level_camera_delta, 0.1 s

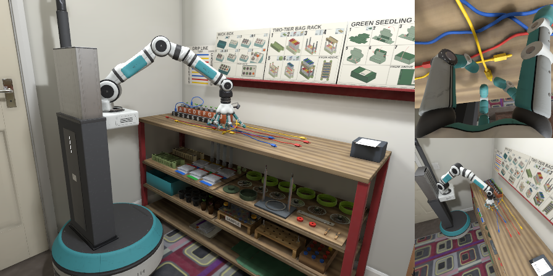R 113 361 1523, 2 100 3, -31 3 -95, 39, tips 0 -28 133, 108 -35 133, 16 22 133, -16 23 132, -110 -35 132. Base. Camera 1173, 1 27 96, 100 -2 0

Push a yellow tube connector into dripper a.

R505516506500501500501t500500500i504499496m501500499r500500500l497499497 B500500500
